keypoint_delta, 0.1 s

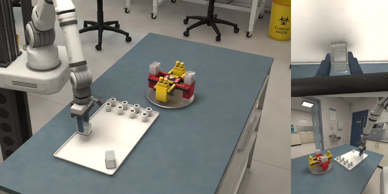R -221 1035 1429, 0 100 0, -35 0 -94, 35. Base. Camera 1093, 2 53 85, 100 -3 0

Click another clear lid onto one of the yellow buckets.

R535471525488500471511501537 B500500500
